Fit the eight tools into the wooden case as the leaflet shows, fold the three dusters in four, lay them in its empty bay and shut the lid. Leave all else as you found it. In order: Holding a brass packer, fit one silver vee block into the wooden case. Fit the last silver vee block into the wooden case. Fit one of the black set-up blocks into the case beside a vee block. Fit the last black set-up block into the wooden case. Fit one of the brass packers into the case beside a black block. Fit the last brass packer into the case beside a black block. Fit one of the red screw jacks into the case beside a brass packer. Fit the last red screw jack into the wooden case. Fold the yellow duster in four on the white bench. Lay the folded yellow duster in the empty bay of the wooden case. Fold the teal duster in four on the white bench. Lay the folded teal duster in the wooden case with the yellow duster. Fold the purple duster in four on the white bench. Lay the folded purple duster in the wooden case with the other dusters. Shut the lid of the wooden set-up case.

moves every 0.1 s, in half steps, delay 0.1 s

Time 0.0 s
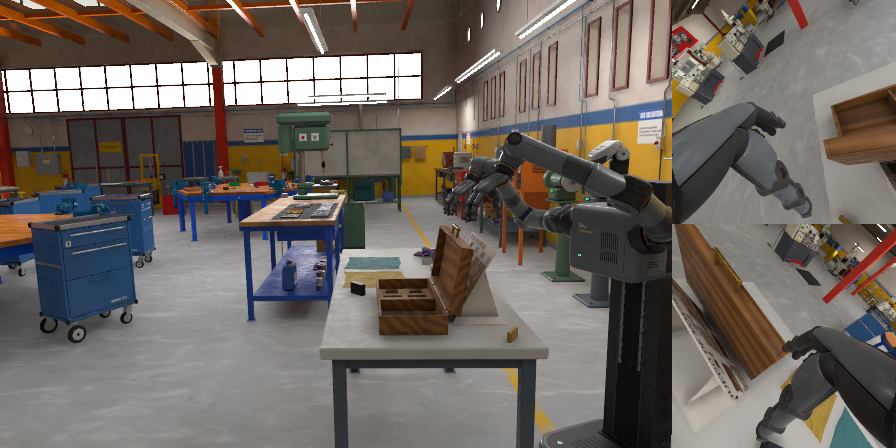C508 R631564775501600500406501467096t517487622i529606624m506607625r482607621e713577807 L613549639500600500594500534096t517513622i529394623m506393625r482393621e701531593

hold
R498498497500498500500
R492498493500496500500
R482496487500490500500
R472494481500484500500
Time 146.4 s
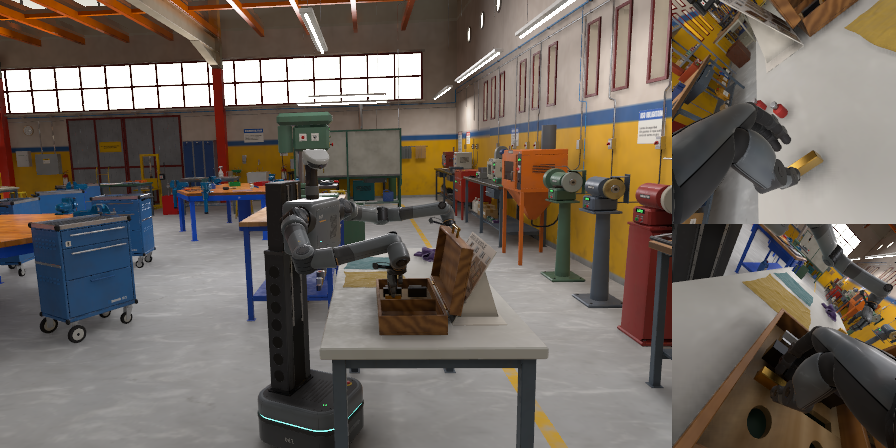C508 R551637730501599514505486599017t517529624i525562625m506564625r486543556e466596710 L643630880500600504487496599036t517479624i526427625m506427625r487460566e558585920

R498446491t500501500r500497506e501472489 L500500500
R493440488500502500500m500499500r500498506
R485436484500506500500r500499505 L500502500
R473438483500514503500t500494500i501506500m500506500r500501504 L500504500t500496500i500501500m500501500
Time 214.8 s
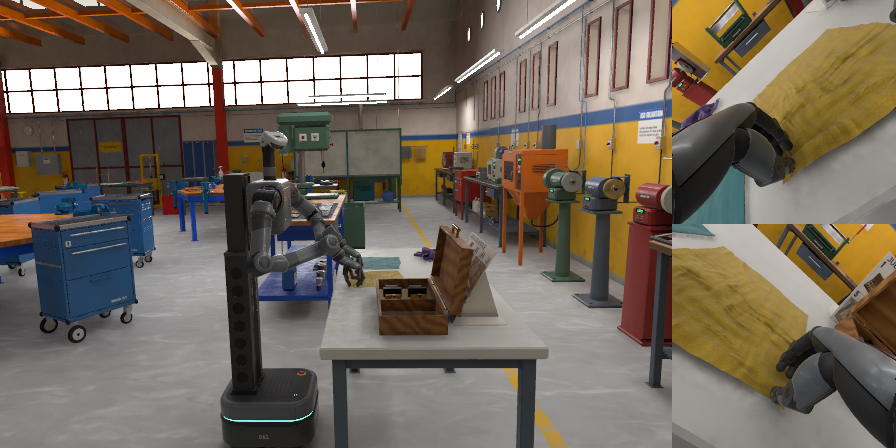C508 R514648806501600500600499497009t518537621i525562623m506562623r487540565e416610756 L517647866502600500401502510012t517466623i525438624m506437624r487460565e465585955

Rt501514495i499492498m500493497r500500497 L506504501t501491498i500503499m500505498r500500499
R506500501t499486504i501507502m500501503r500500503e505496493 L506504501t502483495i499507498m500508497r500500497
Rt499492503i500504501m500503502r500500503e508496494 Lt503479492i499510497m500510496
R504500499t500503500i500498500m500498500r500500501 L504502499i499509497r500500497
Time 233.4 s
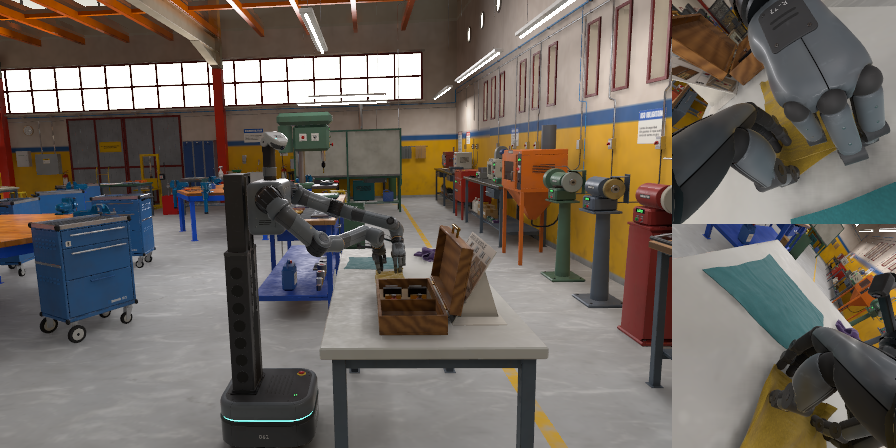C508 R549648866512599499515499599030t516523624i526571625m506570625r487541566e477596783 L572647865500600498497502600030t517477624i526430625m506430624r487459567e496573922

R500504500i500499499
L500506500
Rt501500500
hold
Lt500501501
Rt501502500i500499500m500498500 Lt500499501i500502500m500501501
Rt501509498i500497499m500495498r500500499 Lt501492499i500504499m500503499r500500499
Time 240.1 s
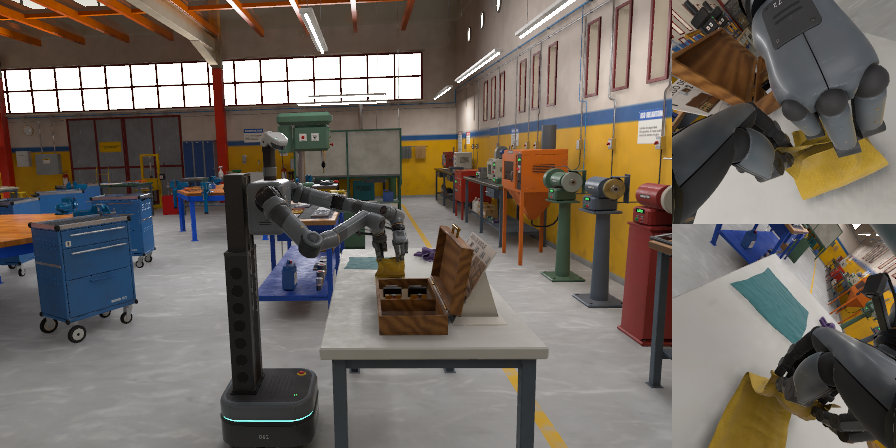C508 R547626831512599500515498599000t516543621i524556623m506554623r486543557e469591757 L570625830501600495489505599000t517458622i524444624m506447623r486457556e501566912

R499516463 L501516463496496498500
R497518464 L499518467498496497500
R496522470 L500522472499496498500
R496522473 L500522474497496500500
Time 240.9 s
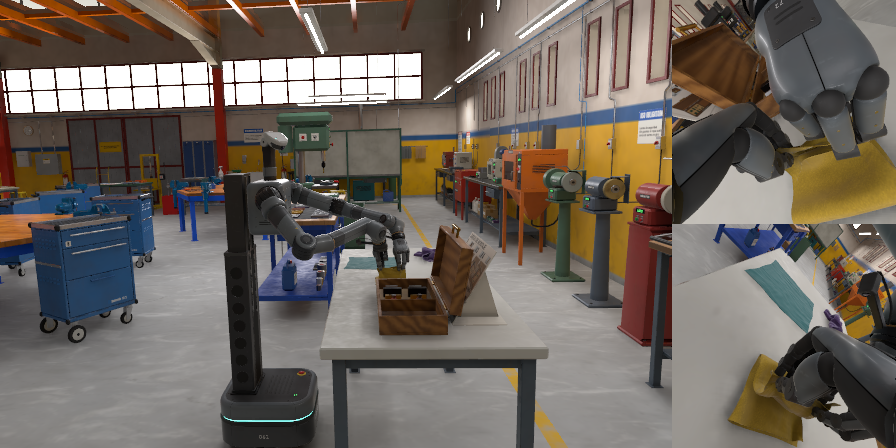C508 R547634817512599500515498599000t516543621i524556623m506554623r486543557e463592751 L569634816501600491484509598000t517458622i524444624m506447623r486457556e500570900

R497524474 L500522477497496500500
R497524474 L500524477496496498500
R497522477 L501522482
R498520481 L500518484499498498500
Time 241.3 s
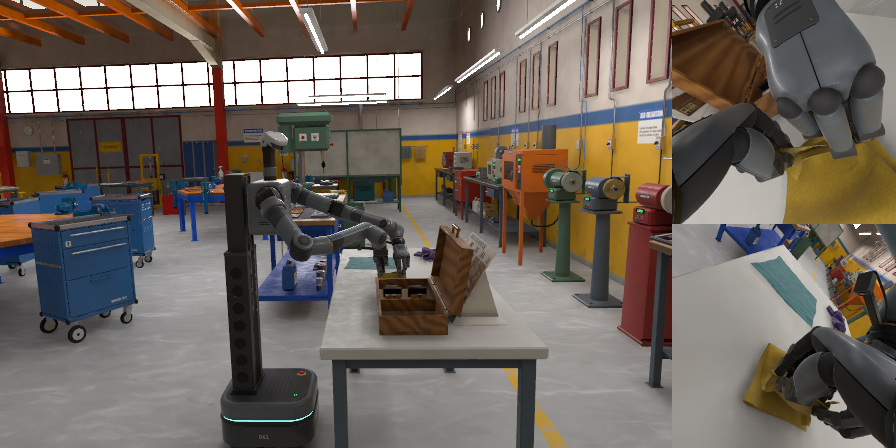C508 R546639811512599500515498599000t516543621i524556623m506554623r486543557e460593750 L569639811502599489482511598000t517458622i524444624m506447623r486457556e499572894

R497514487 L501512489
R498508491 L502510493
R499504496 L503504498
hold
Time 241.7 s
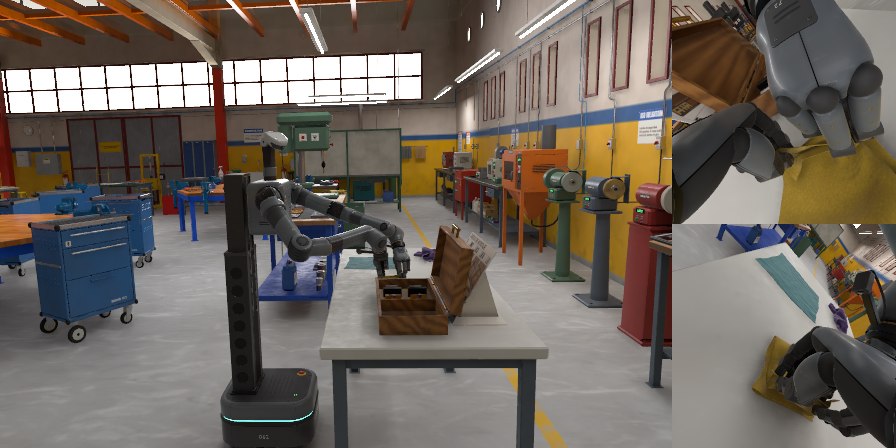C508 R546642808512599500515498599000t516543621i524556623m506554623r486543557e459593749 L569642808502599489481512597000t517458622i524444624m506447623r486457556e498573889

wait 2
Rt503515493i499492497m500493496 Lt502483493i499511496m500506497r500500501
R498502501t502504498i500499499m500500499r500499504 L502502503t501495497i500503498m500499499r500501505
Rt501490502i501507501m500509501r500500506 Lt500509501i501493500m500490501r500503507
Rt501485503i501510502m500511502r500498509 Lt499514502i501490500m500487502r500501506
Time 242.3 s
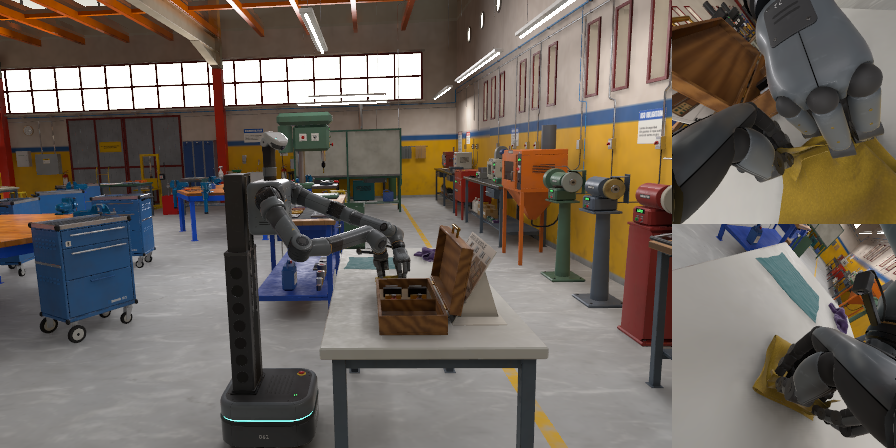C508 R546642808512599500515499599000t516543621i524556623m506555623r487542558e459593749 L569642808502599489481512597000t518458622i524444624m506446623r487458558e498573889

Rt501483503i501510502m500511502 Lt499516502i501489501m500488502r500500506
Rt500490501i500505501m500505501 Lt499509501i501494500m500495501r500500504
Rt500497500i500501500 Li500499500
hold
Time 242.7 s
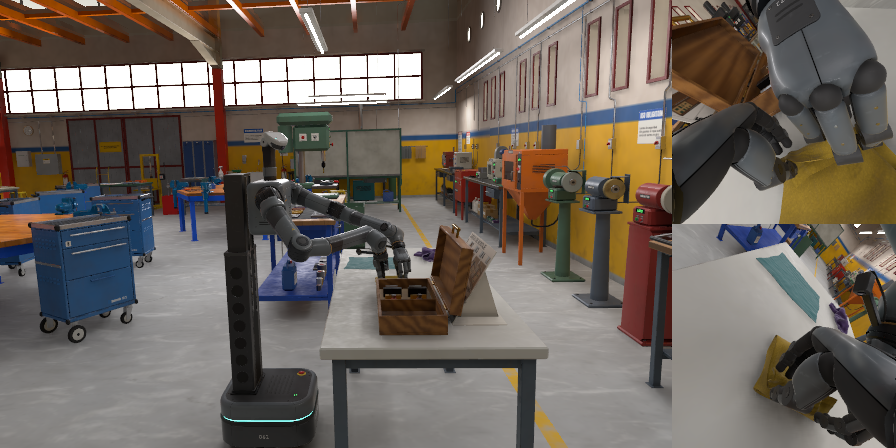C508 R546642808512599500515499599024t517526624i525567625m506566625r487540566e459593749 L569642808502599489481512597023t517473623i525433624m506433625r487459566e498573889

Rt500501500
R500502500 L500502500
R500504500 L500504500
R500504500 L499504498t500499500
R499504498 L499504498
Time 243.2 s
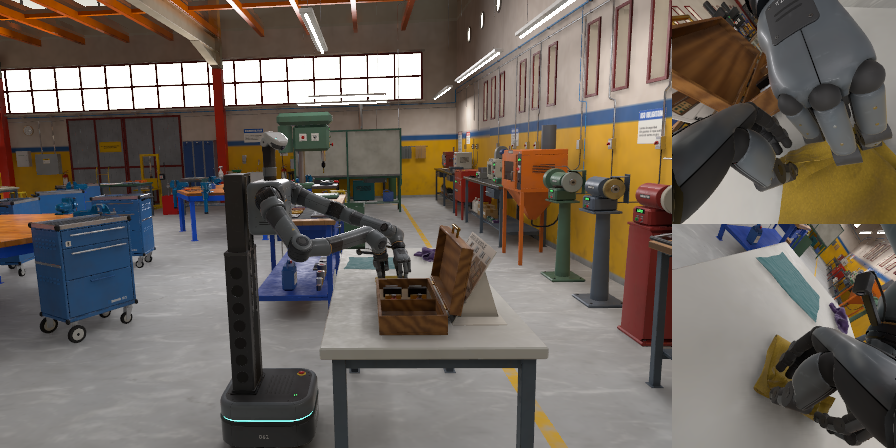C508 R546643808512599500515499599023t517527624i525566625m506566625r487540567e459593749 L569642808502599489481512597023t517473623i525434624m506434625r487460566e498573888

R499502496 L499502496
R498500488 L498500488
R499498480 L498498478
R497496474 L500496474
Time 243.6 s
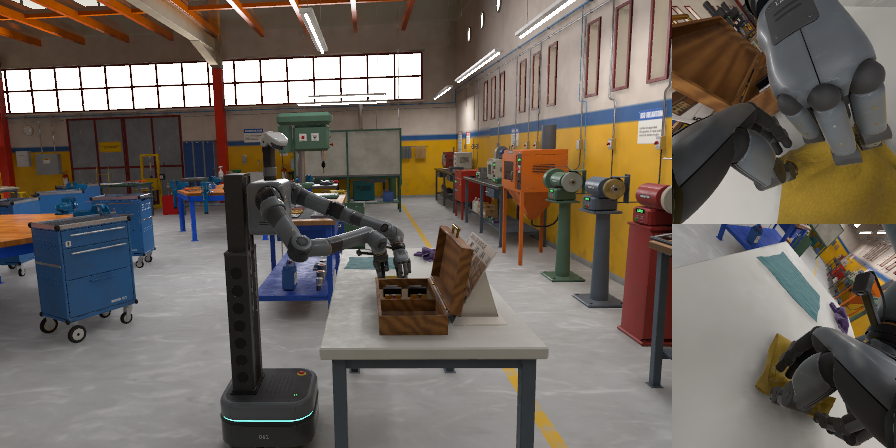C508 R546643807512599500515499599023t517527624i525566625m506566625r487540567e458593749 L569643807502599489481512597022t517472623i525434624m506434625r487460566e497573886

R498494471 L498492471
R498486478t500496500i500504500m500504500 L498484478500498500500t500504500i500496500m500496500
R500474487 L500474487
R500462497m500503500 L502464499499496498500e517488538
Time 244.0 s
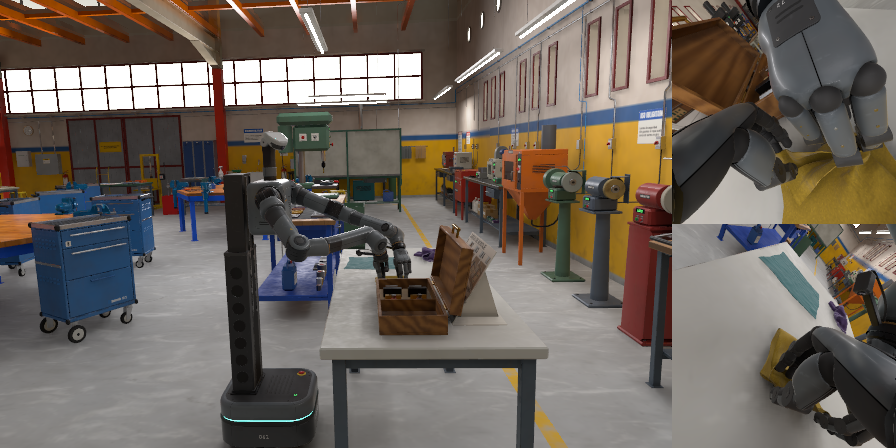C508 R546642801512599500515498599024t517527624i525567625m506567625r487540567e457592746 L569641801502599489480512597023t517473623i525433624m506433625r487460566e496571880

R499454506 L498454504500496500500e520486551
R499448508 L499450511500496500500e518486552
R499448508 L499448511498494501500e516484549
R501456507501502502500t500496500i500504500m500505500 L497452522500490500500
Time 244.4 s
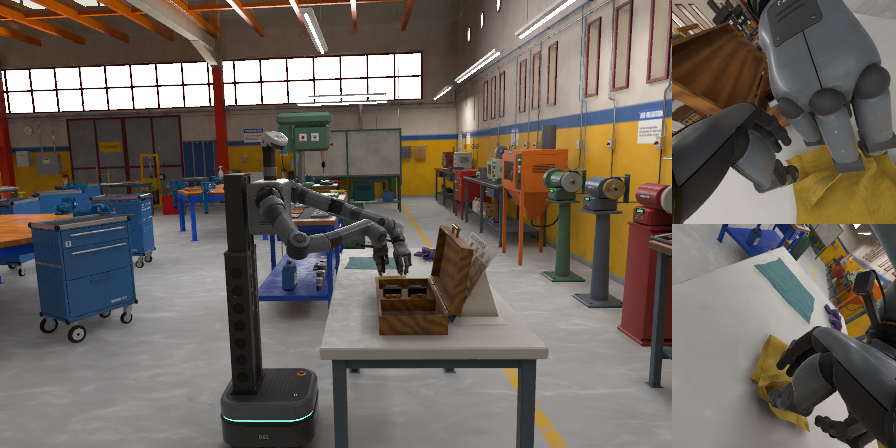C508 R546633802512599500515499599030t517523624i526570625m506570625r487540567e458589745 L569632802503599489478512597030t517476623i526430624m506430625r487460566e500568889

R502466506t500495500i500505500 L493458539501486502500
R504478502500504503500 L490468562501478502500
R506488501501506504500 L485474581501472502500
R507494499502508506500 L483478591502468503500
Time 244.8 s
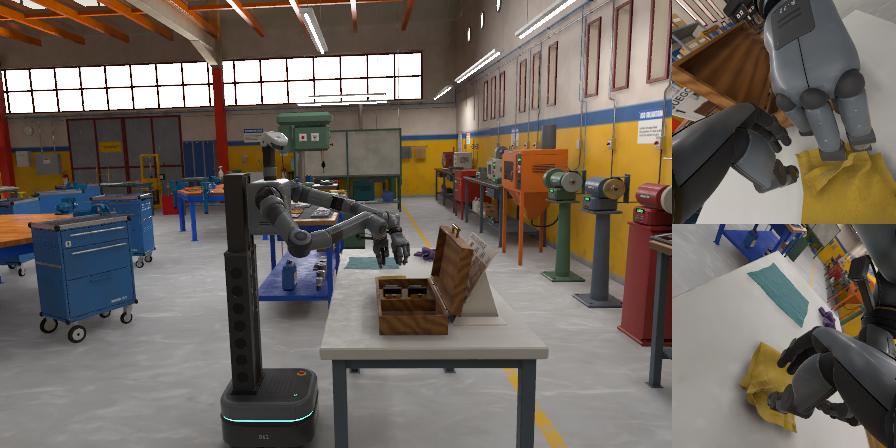C508 R546625803511599500517498598039t517519624i526575625m506575625r487540567e460587744 L568622812504599490464511593030t517476623i526430624m506430625r487460566e502564911

R507496499502508506500 L481480592502468503500
R506498498501508504500 L480480590502468503500
R506498495501508504500 L481478592502466503500
R506496495501508504500 L481478592502466503500
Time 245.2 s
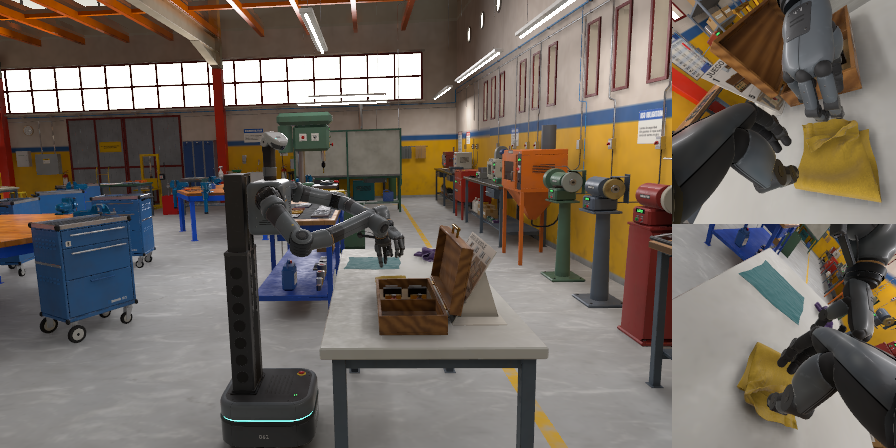C508 R548624802507600501522498597040t517519624i526575625m506575625r487540567e461587745 L564618830505600493445509583030t517476623i526430624m506430625r487460566e498563928

R506496498502508506500 L484480592502466503500
R506498498502508506500 L484480589502468503500e463486566
R506498498501508504500 L485480586502470503500e462480561
R506498498501506504500 L486482572502474503500e466480550
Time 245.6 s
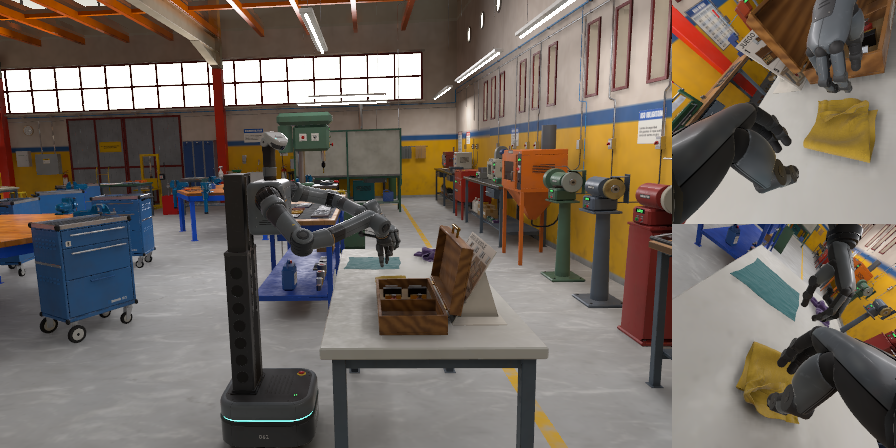C508 R549624802503600502528498596040t517519624i526575625m506575625r487540567e462586745 L561614850505600495426507567030t517476623i526430624m506430625r487460566e490561944

R504498499500504503500 L490488552502482503500
L497494528501490502500
R502500499 L500498510
hold
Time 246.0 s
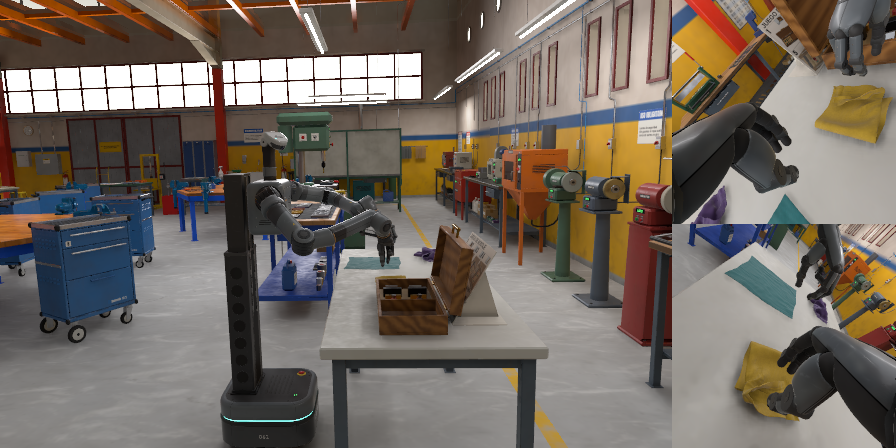C508 R550623802501600501531498595040t517519624i526575625m506575625r487540567e463586746 L558611862504600497417505556030t517476623i526430624m506430625r487460566e484558952

hold
hold
R501502507t500502500i500498500m500498500
R504506515
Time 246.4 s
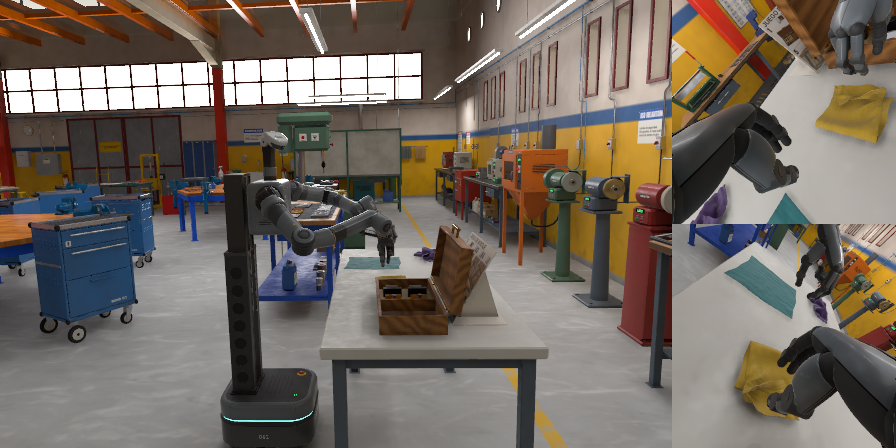C508 R550623801501600501531498595040t517519624i526575625m506575625r487540567e463586746 L558611862504600497417505556030t517476623i526430624m506430625r487460566e484558952

R511512527500498500500
R516516539500496500500
R517520550500496500500
R519524556500496500500
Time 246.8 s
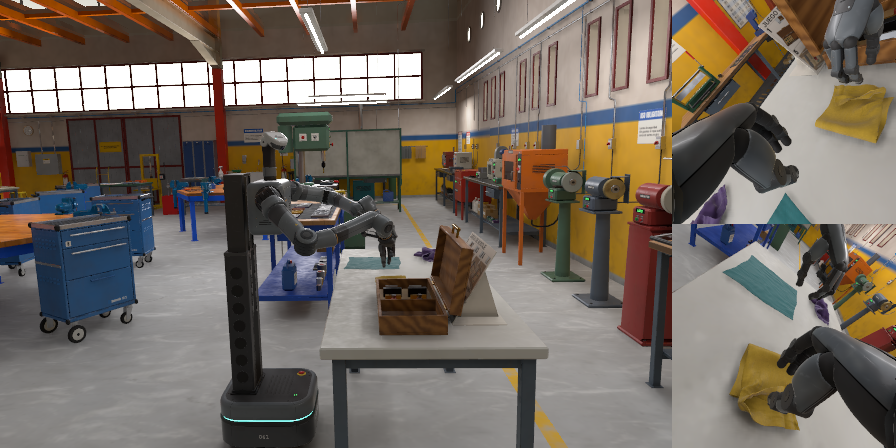C508 R552626807501600501530499595036t517520624i526573625m506573625r487540567e466587749 L558611862504600497417505556030t517476623i526430624m506430625r487460566e484558952

R520526558500494500500
R520524558500494500500
R521524555502496499500
R518524552502496499500
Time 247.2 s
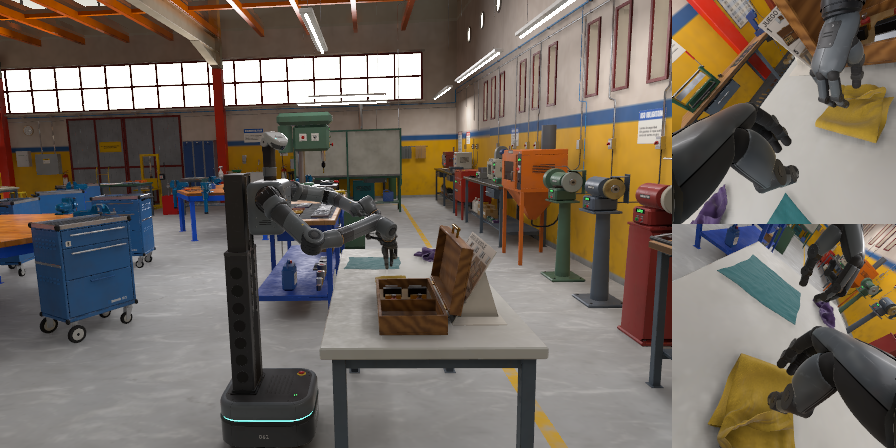C508 R556631819500600501526499596036t517520624i526573625m506573625r487540567e472588758 L558611862504600497417505556030t517476623i526430624m506430625r487460566e484558952

R514526543500496500500
R512524531
R505526516
R502524506
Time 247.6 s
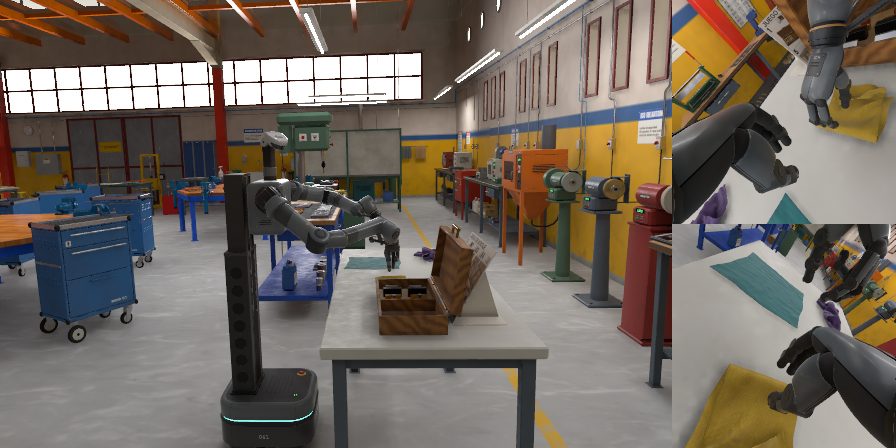C508 R559637828500600502524499597036t517520624i526573625m506573625r487540567e477588766 L559611862504600497417505556030t517476623i526430624m506430625r487460566e484558952

R500524503
R500524500
R500524500
R500524500
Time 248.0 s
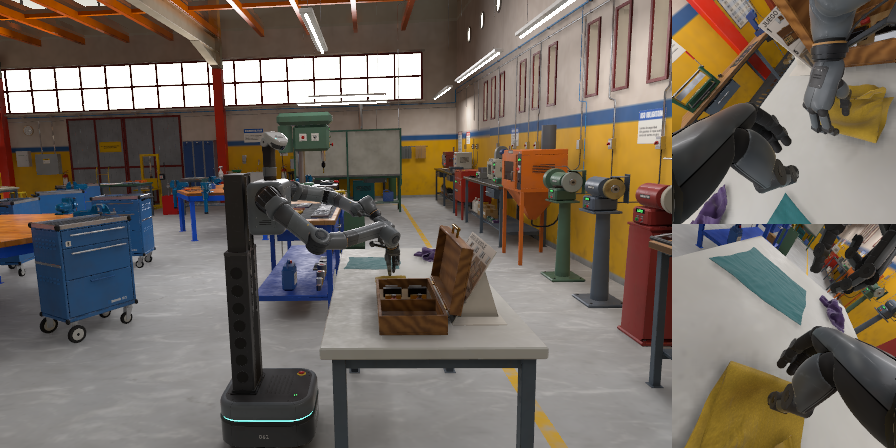C508 R560642829500600502524498597036t517520624i526573625m506573625r487540567e477590768 L558611862504600497417505556030t517476623i526430624m506430625r487460566e484558952

R500522500
R500520500
R500514500
R499508498
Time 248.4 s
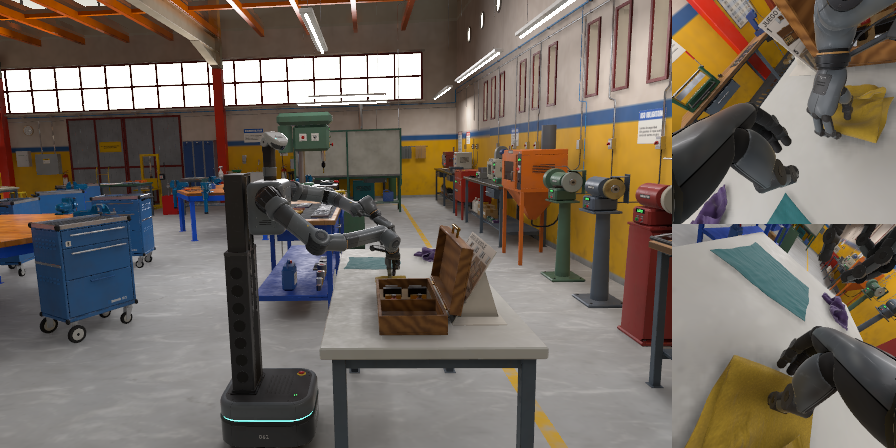C508 R560647829500600502524498597036t517520624i526573625m506573625r487540567e477591769 L558611862504600497417505556030t517476623i526430624m506430625r487460566e484558952

hold
hold
R500500500
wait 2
R500502500
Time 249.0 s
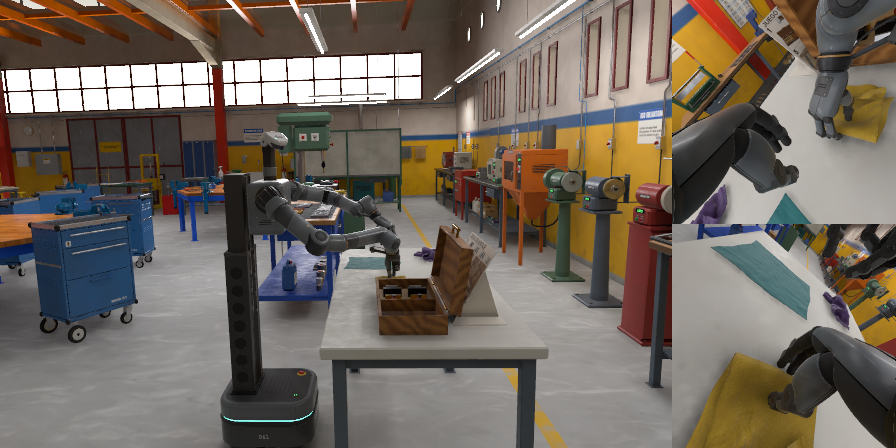C508 R560648829500600502524498597036t517521624i526573625m506573625r487540567e476591769 L558611862504600497417505556030t517476623i526430624m506430625r487460566e484558952

R500504500
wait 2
Rt500504499i500497499m500498499
R500502500t501513497i499492498m500493498r500500498
Rt502522495i499488498m500489497r500500497
Rt502521494i499489498m500490497
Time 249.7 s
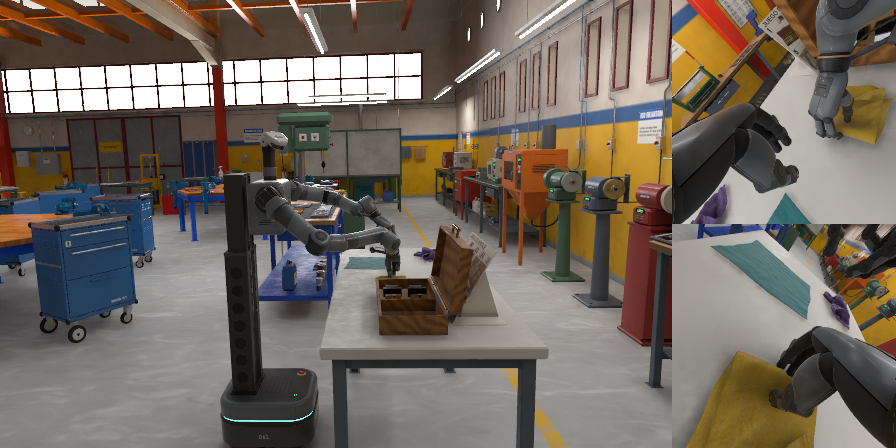C508 R560648829500600501524499597024t517528622i525568624m506569623r487540566e476591769 L558611862504600497417505556030t517476623i526430624m506430625r487460566e484558952

Rt501517495i499491498m500491498r500500497
R500500503t500505499i500495499m500496499r500500497
Rt500500501i500497500m500498501
Rt500497502i500498500m500499501r500500497
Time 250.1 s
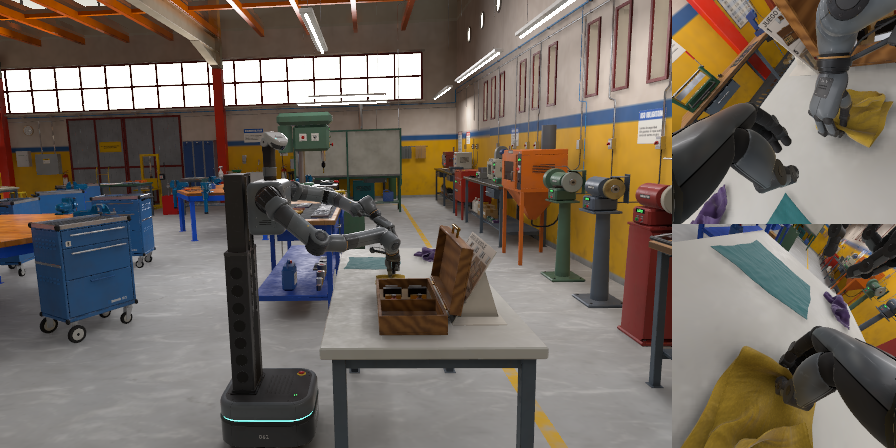C508 R560648830500600502524498597002t518542619i525560623m506561621r487540562e476591770 L558611862504600497417505556030t517476623i526430624m506430625r487460566e484558952

Rt500496502i500500501m500500501
Rt499495502i500502501m500501501r500501500
R501498502t499492503i500505502m500504502r500500507
Rt499491503i500503501m500502502r500500506
Rt499491502r500500505
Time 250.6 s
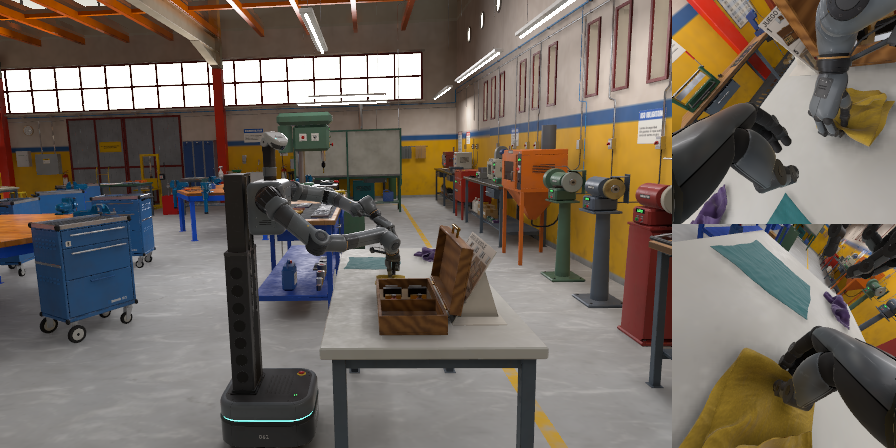C508 R560648830500600502524498597009t517536622i525561624m506562623r487541562e477591770 L558611862504600497417505556030t517476623i526430624m506430625r487460566e484558952

Rt499499501i500497500m500498500r500500502
R498502501t500505500i500495500m500495500
Rm500495500
Rt500506500i499495500m500495500
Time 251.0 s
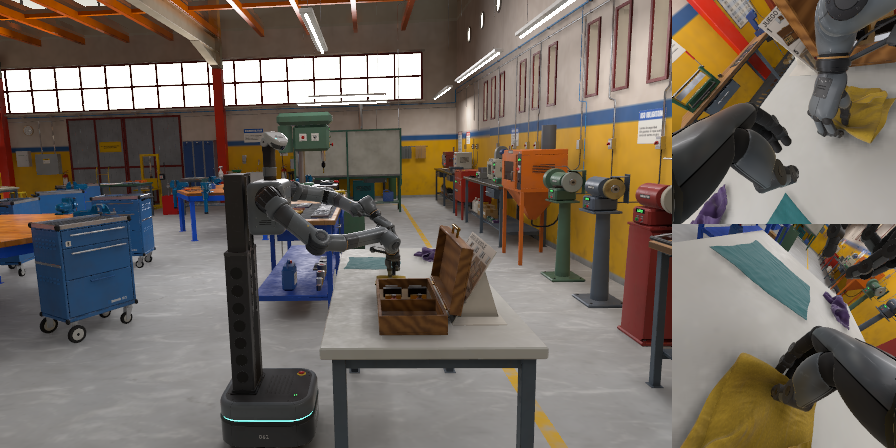C508 R560648830500600502524499597013t516532624i525561625m506561625r487540567e477591770 L558611862504600497417505556030t517476623i526430624m506430625r487460566e484558952

Rt500505500i500495500m500495500
Rt500505500i499495500m500495500
Rt500506500i499494500m500494500
Rt501507499i499494499m500494499
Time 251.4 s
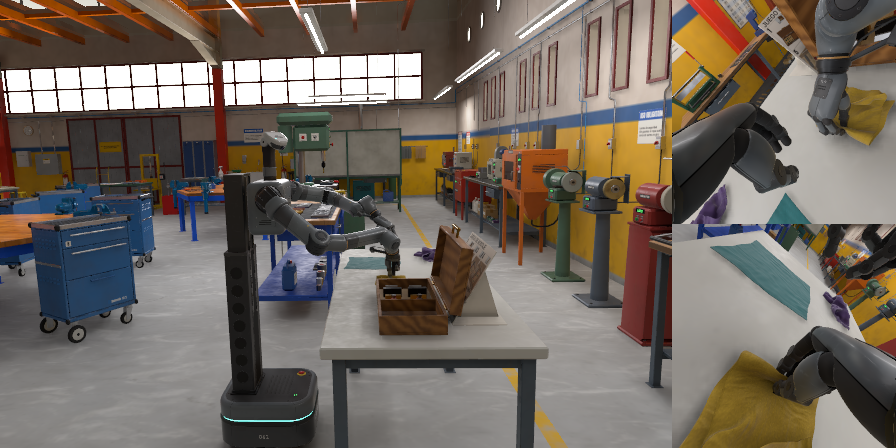C508 R560648830500600501524499597002t516536624i524556625m506556625r487540567e477591770 L558611862504600497417505556030t517476623i526430624m506430625r487460566e484558952

Rt501503499i499492498m500493499
Rt501510497i499494498m500495498
Rt502520493i499489496m500491495r500500498
Rt504530488i499485494m500488492r500500497 L500500500
Rt504533486i499484493m500486492
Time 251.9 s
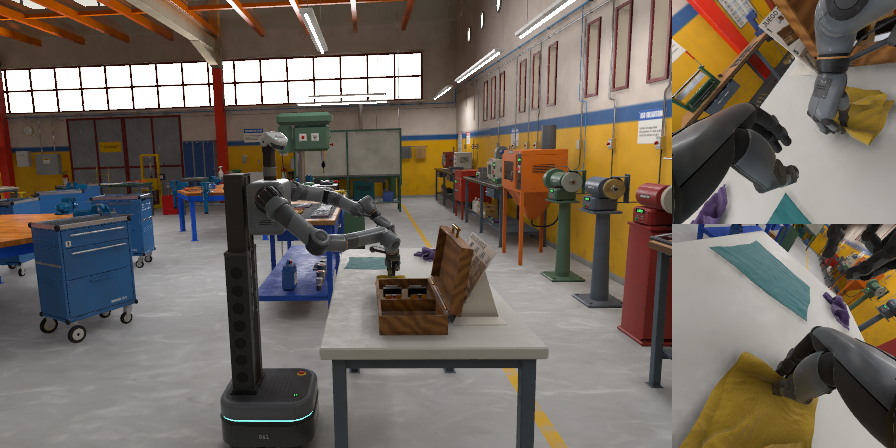C508 R560648830500600502524498597001t516536625i524553626m506553626r487540566e477591770 L558611862504600497417505556030t517476623i526430624m506430625r487460566e484558952

Rr500500497
R501504502r500500497
Rm500486492
Rr500500497
hold
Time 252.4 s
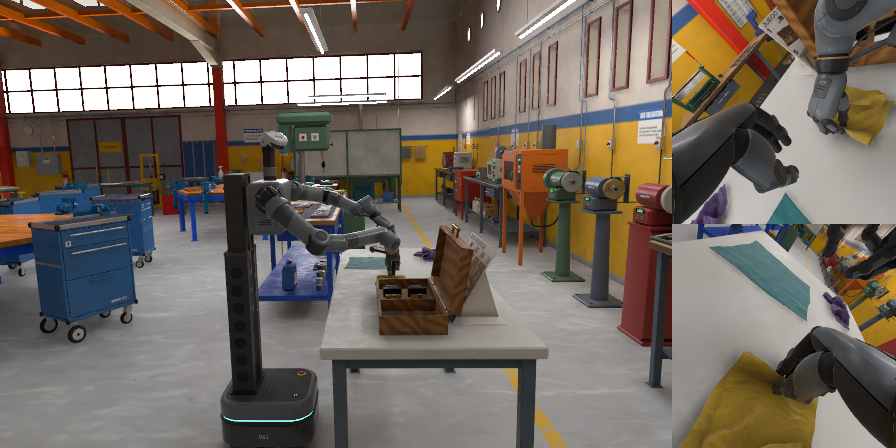C508 R560648830500600502524498597000t516536625i524553626m506553625r487540561e477591770 L558611862504600497417505556030t517476623i526430624m506430625r487460566e484558952

Rr500500497
Rr500501497
hold
hold
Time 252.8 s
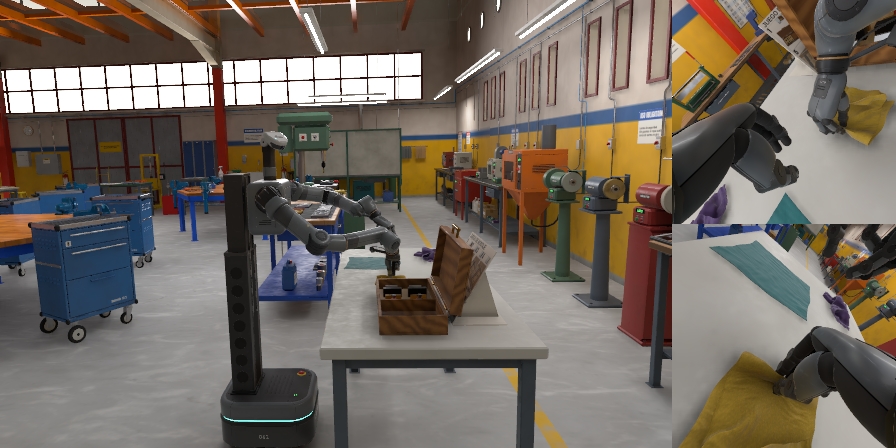C508 R560648830500600502524498597000t516536625i524553626m506553625r487541558e477591770 L558611862504600497417505556030t517476623i526430624m506430625r487460566e484558952

R500498500r500501499
R502494499
R502486496r500501499
R499476493
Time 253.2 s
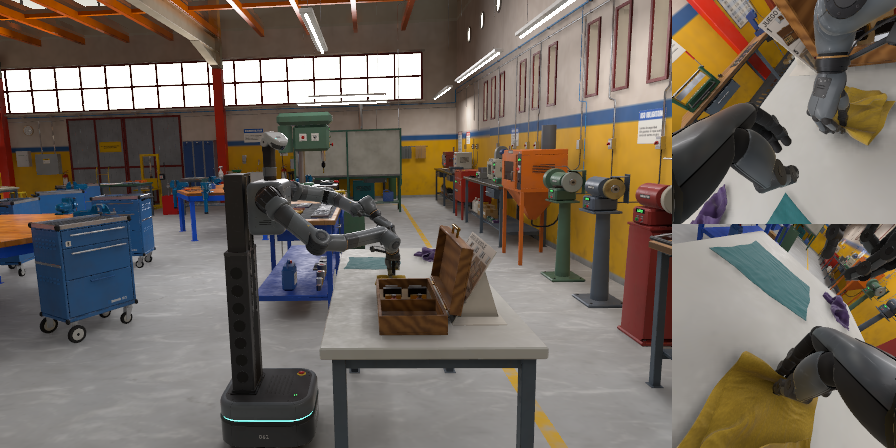C508 R560647830500600502524498597000t516537625i524553626m506553625r486542556e477591770 L559611862504600497417505556030t517476623i526430624m506430625r487460566e484558952

R497468492
R498466491
R499466493500498500500
R500464490
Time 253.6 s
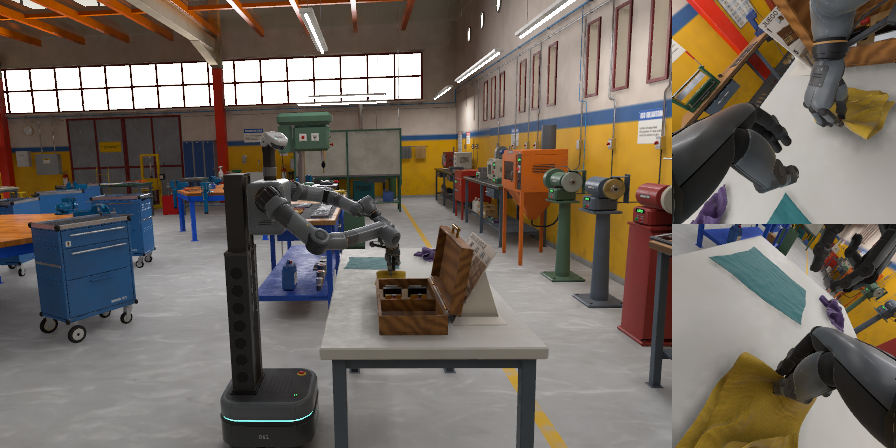C508 R560640828500600502523498597000t516537625i524553626m506553625r486543556e477589767 L558611862504600497417505556030t517476623i526430624m506430625r487460566e484558952

R500462490
R498460488
R499458486
R499454483
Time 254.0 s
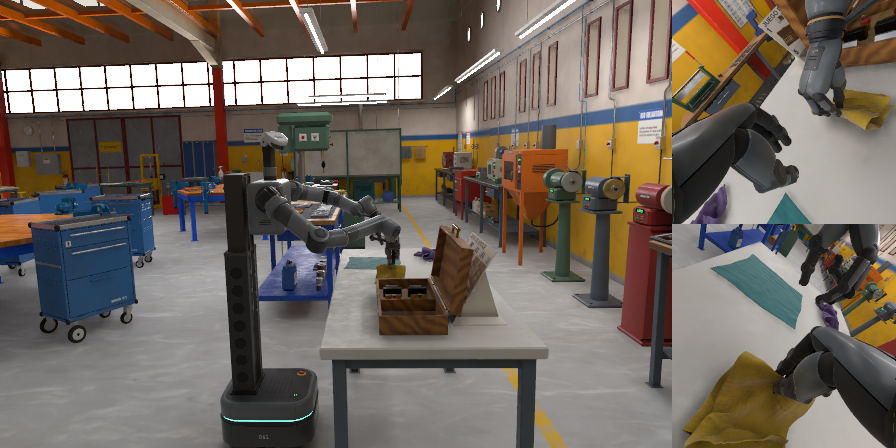C508 R560632826500600501523498597000t516537625i524553626m506553625r486543556e477588765 L558611862504600497417505556030t517476623i526430624m506430625r487460566e484558952

R498452481
R497452480
R498452478
R498450478e502478480
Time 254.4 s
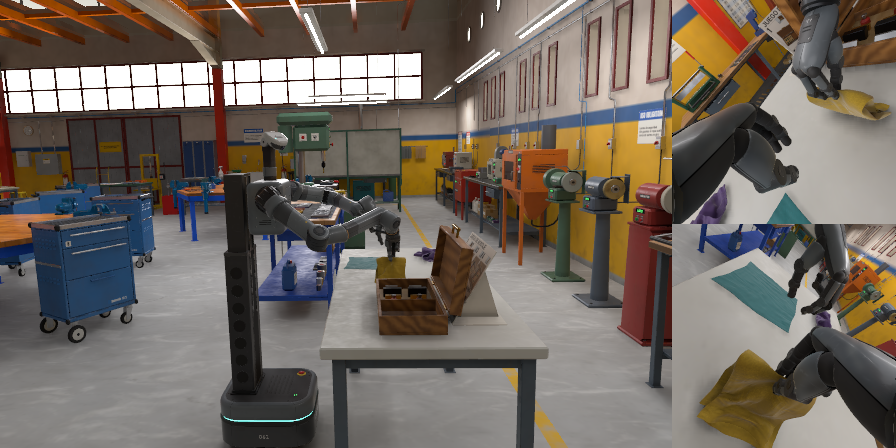C508 R560622822500600502523498597000t516537625i524553626m506553625r486543556e477585761 L558611862504600497417505556030t517476623i526430624m506430625r487460566e484558952

R498450478e502476480
R498450478
R497450480
R498450481
